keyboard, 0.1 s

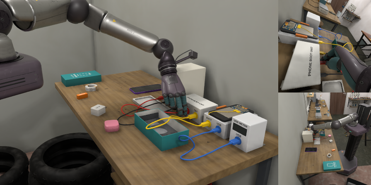R 147 379 832, 19 98 1, 6 -1 -100, 0, tips 2 55 119, 26 54 127, 6 56 128, -10 43 56, -22 42 51. Base. Camera 408, 0 35 94, 100 0 0

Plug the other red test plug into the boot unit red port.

> a5 f2 s5 thumb -3 -25 15 index 5 17 8 middle 1 17 9 ring 0 -1 5 little 0 0 3
